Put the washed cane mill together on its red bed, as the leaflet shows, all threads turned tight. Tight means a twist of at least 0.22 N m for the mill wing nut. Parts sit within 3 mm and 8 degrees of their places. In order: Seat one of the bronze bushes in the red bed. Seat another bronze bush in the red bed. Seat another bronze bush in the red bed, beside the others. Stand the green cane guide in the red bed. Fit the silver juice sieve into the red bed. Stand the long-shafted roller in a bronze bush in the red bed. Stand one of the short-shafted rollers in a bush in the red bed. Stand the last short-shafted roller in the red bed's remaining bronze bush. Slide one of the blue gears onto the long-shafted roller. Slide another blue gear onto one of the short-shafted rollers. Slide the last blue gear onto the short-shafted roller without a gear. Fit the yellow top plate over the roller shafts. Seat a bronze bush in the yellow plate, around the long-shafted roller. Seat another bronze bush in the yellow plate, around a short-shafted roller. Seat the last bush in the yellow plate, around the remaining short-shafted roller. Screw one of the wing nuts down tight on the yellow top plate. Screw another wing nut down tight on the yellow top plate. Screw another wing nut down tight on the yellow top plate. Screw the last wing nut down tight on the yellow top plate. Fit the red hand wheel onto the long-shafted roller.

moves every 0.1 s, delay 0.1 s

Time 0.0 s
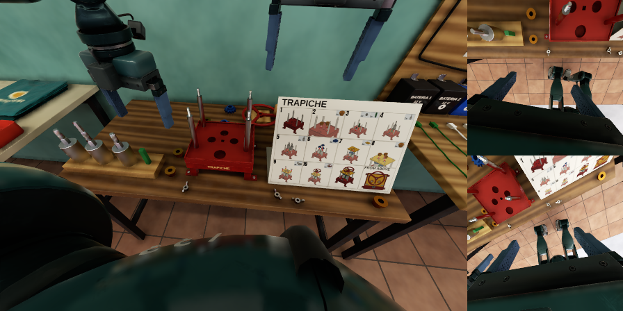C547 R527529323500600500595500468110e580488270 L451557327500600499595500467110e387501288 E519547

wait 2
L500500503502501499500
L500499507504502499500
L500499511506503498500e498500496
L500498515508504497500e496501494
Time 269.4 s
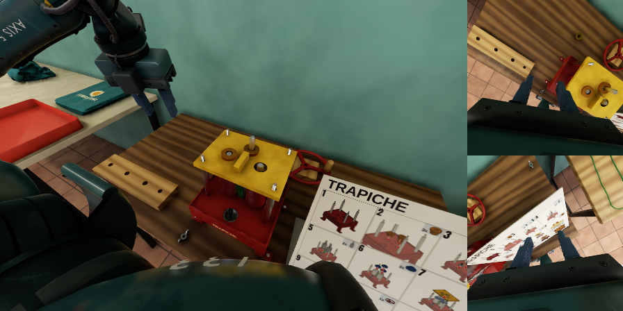C544 R611550257519597518567500426050e626531185 L460551338504597525599500486046e390527308 E528544

hold
hold
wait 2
L505505505499499500516
L512510512498499500500
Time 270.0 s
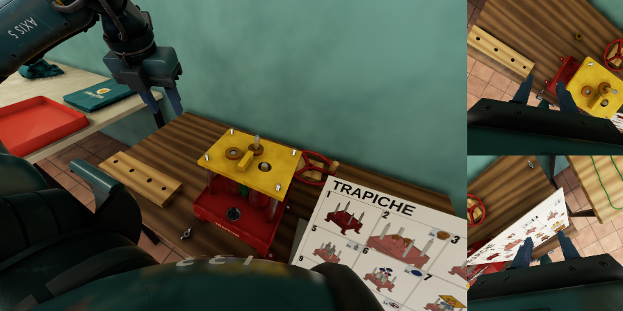C544 R611550256519597517566500425050e625531184 L461551339504597525599500484046e391526310 E529544

L519517520497498500500
L525522525497498500500
L529526529496497500500
L531527531495497500500
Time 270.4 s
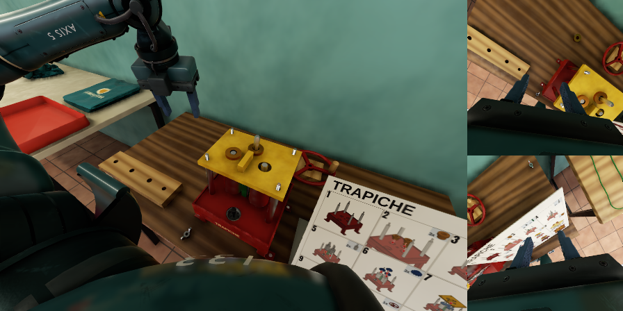C544 R611550256520597517566500425050e625531184 L469558347503598521599500487062e397522315 E529544

L532528533495497500500e533487523
L533529533496497499500e536489522
L533529533496496499500
L532529533496496500500
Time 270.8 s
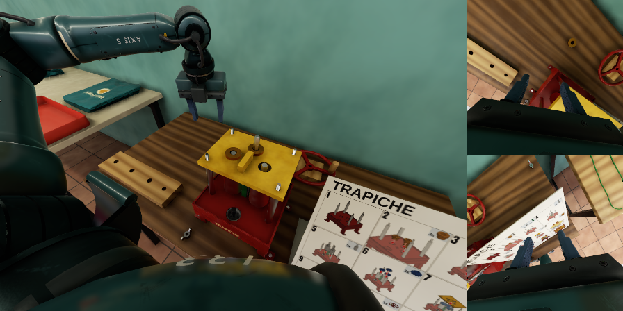C544 R611550256520597517566500425050e625531183 L482570360502599514600499492062e411517325 E529544

L533528533496497500500
L533529533496497500500
L532531532496497500500
L529534529496497500500
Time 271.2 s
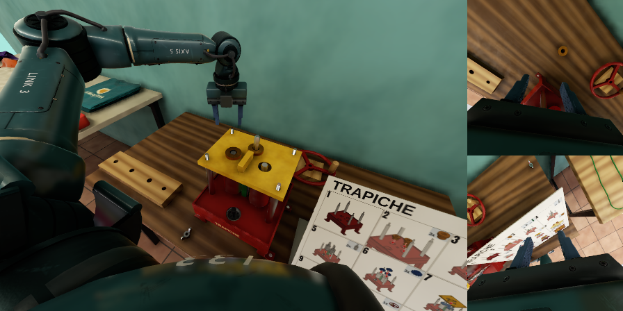C544 R611550256520597517566500425050e625531184 L496582374501600507600500497062e430519334 E529544

L525539526497497500500
L521544522497498500500
L516547516
L511547511499499499500e524525502
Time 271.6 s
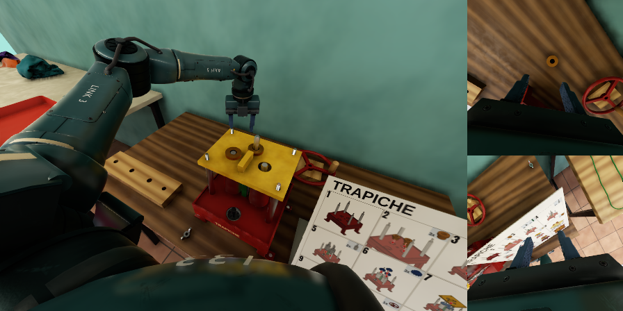C544 R611550256520597517566500425050e625531184 L507599385500600501600500501062e449529339 E529544

L506540506
L503530503
L501519501501500500500
L500510500
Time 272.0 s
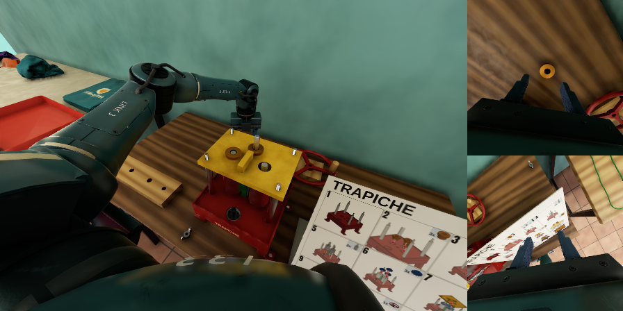C544 R611550256519597517566500425050e625531184 L510617388500600499600500502062e457539340 E529544

L500505500
hold
L500501500
hold
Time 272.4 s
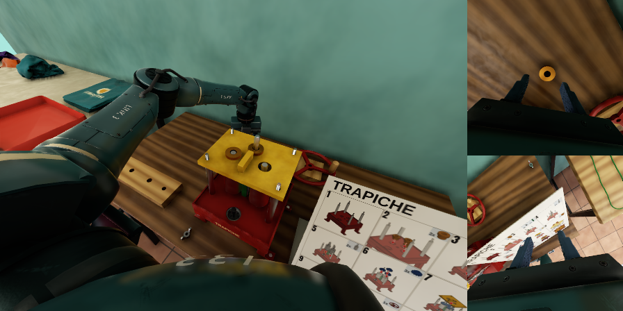C544 R611550256519597517566500425050e625531184 L510620388500600500600500502062e457540340 E529544

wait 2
L501506501
L502514501
L503521501
L503523501
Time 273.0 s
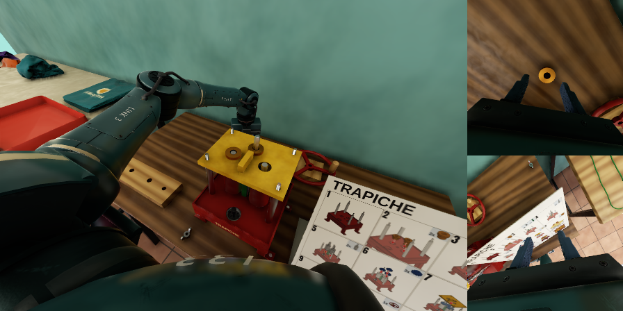C544 R611550256519597517566500425050e625531184 L510623388500600500600500502062e458542340 E529544

L502520501
L501515501
L501510500
L500506500
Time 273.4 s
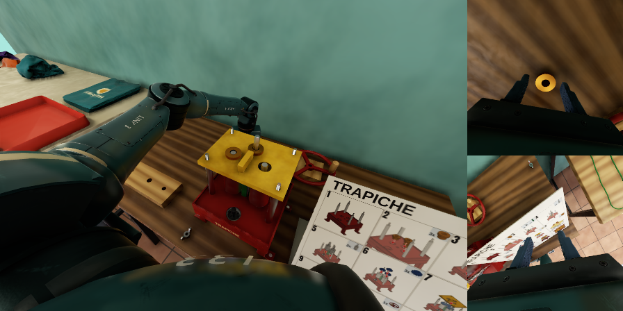C544 R611550256519597517566500425050e625531184 L511631389500600500600500502062e462548339 E529544

L500503500
hold
L500500500
L500500500500500500464
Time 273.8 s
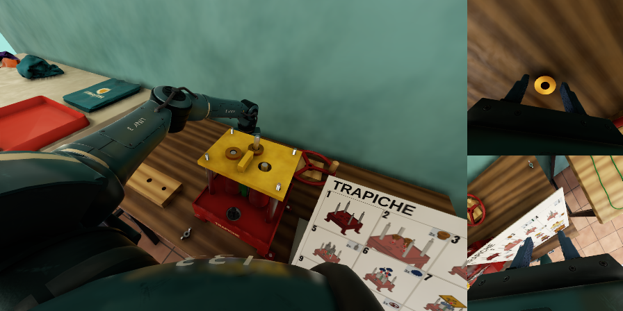C544 R611550256519597517566500425050e625531184 L511633389500600500600500502062e463549339 E529544

hold
hold
hold
hold
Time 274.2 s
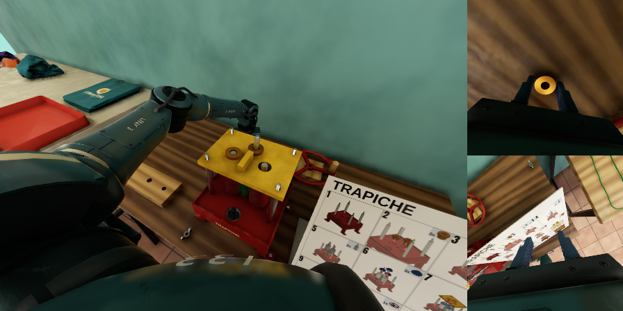C544 R611550256519597517566500425050e625531184 L511633389500600500600500502039e463549339 E529544

hold
hold
hold
L499491500
L499480500
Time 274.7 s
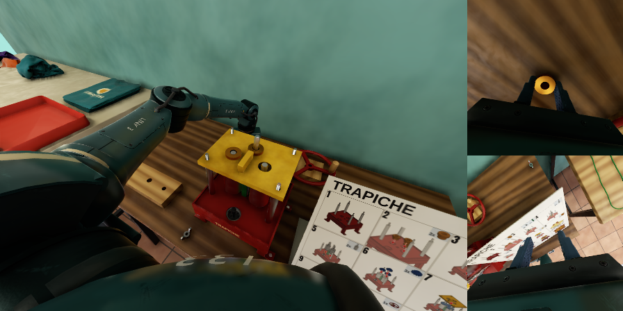C544 R611550256519597517566500425050e625531184 L511632389500600500600500502037e463549339 E529544

L500466500
L501456500
L500449500
L500445499
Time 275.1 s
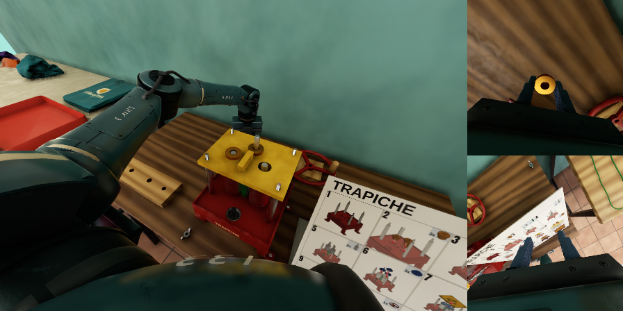C544 R611550256519597517566500425050e625531184 L511617389500600500600500502037e459541340 E529544

L500445499e494469498
L500445499
L500445495
L500447489
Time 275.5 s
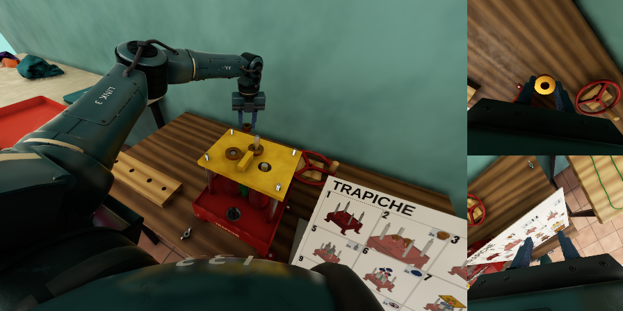C544 R611550256519597517566500425050e625531183 L511593388500600500600500502037e455528339 E529544

L501450480
L502454471
L503461462
L504469455
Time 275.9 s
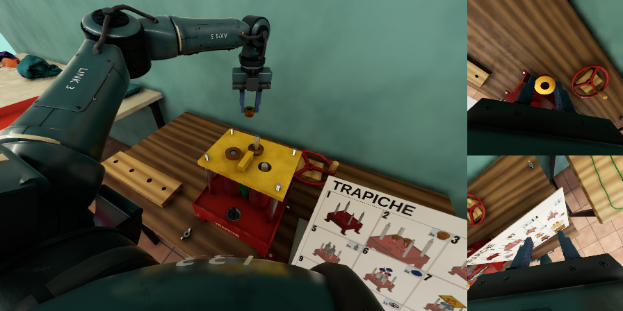C544 R611550256519597517566500425050e625531183 L512572379500600501600500502037e450517337 E529544

L504475450e484480491
L504479448e487481491
L504481448e489484492
L504481448e493485492
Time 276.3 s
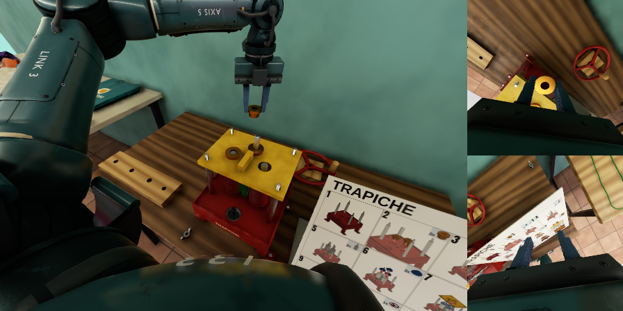C544 R611550256519597517566500425050e625531184 L514562357500600501600500502037e443509333 E529544

L504481448e496485492
L504481447e498485492
L505483448e501485492
L505490452e504487492
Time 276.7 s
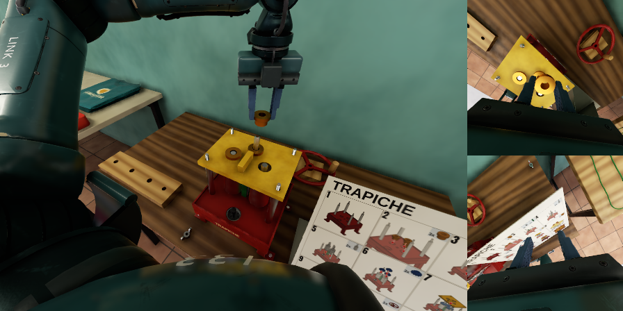C544 R611550256519597517566500425050e625531183 L515553335500600501600500502037e440502329 E529544

L504506458e505493496
L503521466e506500501
L502529480498500500500e505505504
L502528492
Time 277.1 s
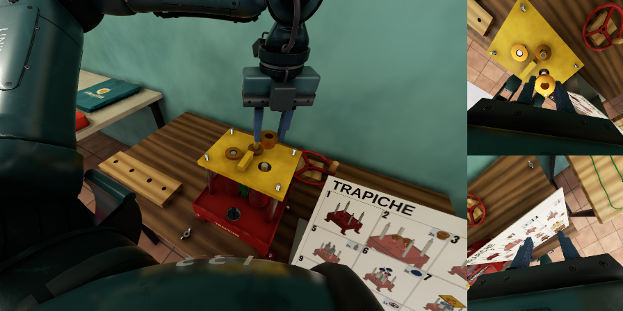C544 R611550256519597517566500425050e625531184 L517557319500600501600500502037e442499328 E529544

L501520498
L500511499
L500505500
hold
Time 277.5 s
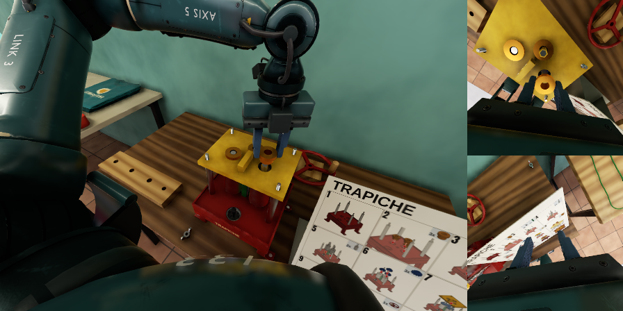C544 R611550256519597517566500425050e625531184 L517565317500600499600500502037e443501329 E529544

hold
L500500500
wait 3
L499505500501500500500
L499509501
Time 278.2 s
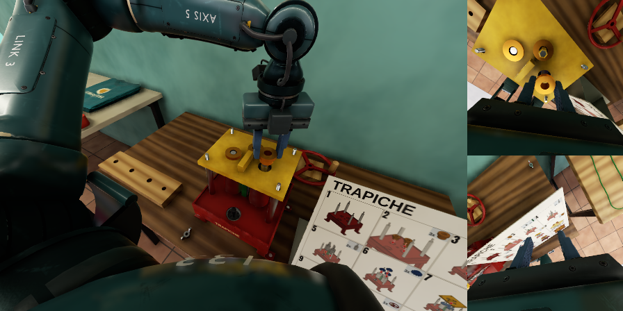C544 R611550256519597517566500425050e625531183 L517565317500600499600500502037e443502330 E529544

L499509501
L499507500
hold
L500501500
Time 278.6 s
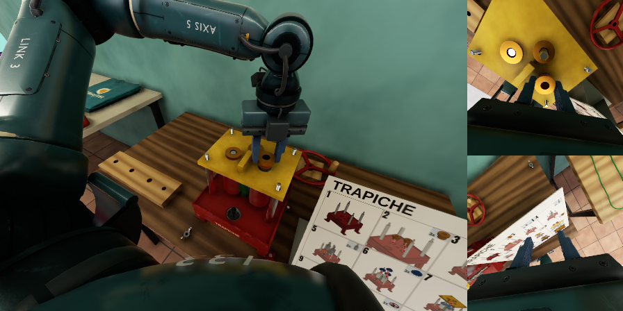C544 R611550256519597517566500425050e625531183 L516569318500600500600500502037e443503330 E529544

L500500500500500499500
hold
L500499500
hold
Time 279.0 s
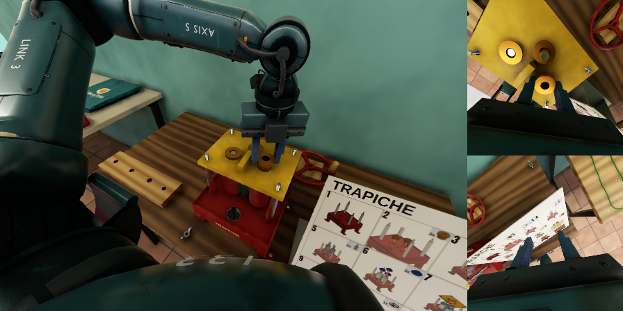C544 R611550256519597517566500425050e625531183 L516570318501600500600499502037e442503330 E529544

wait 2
L500500499
L501503499
L501505500
hold
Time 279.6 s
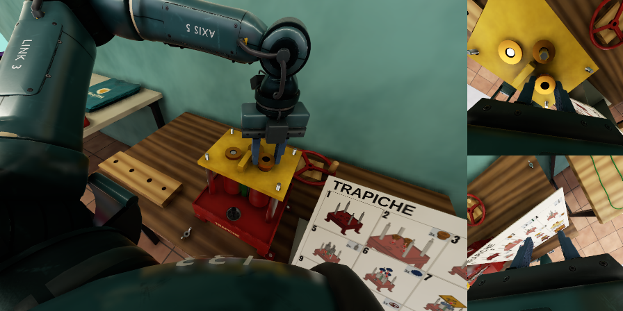C544 R611550256519597517566500425050e625531184 L517570318501600500600499502037e443503331 E529544

hold
hold
L500503499
L500506499
L500508500
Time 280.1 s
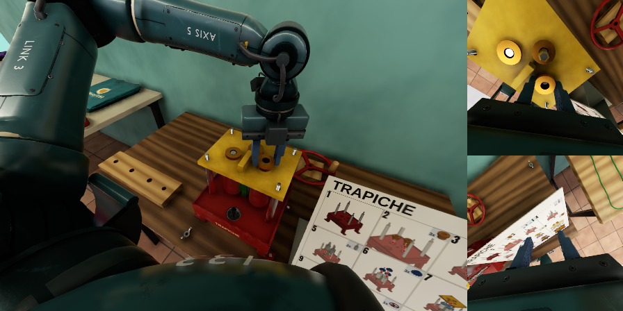C544 R611550256519597517566500425050e625531184 L517571317501600500600499502037e443504331 E529544

L500507500500500500513
L500504500
hold
hold
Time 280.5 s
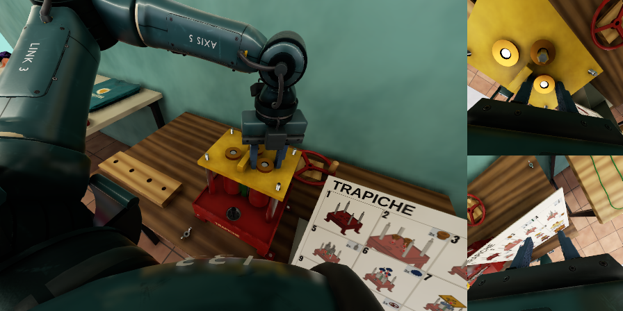C544 R611550256519597517566500425050e625531184 L517574318501600501600499502048e443505331 E529544

hold
hold
L498494500
L497484500e497491495
L495471501501500500500
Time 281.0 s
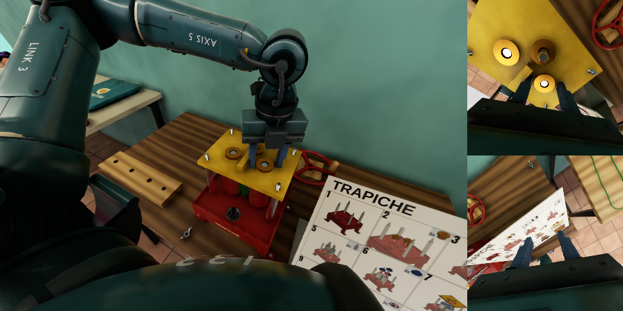C544 R611550256519597517566500425050e625531183 L517572317501600500600499502049e443505331 E529544

L490463504502501500500
L479467509503502500500
L469476512504503500500
L460486515505503500500e458505490
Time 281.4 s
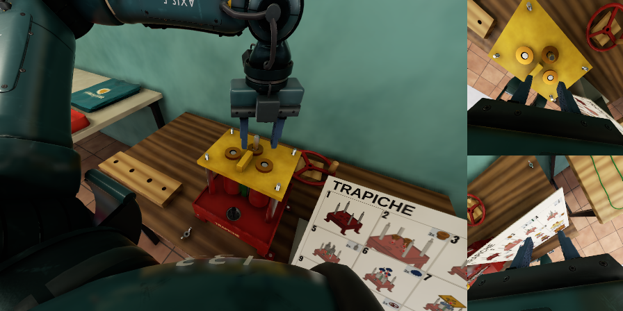C544 R611550256519597517566500425050e625531183 L510559320501600503600499500050e437501328 E529544

L454492518506504500500e452511488
L452494519507505500500e451518486
L451494519507505500500e452523484
L450495519507504500500e453528482
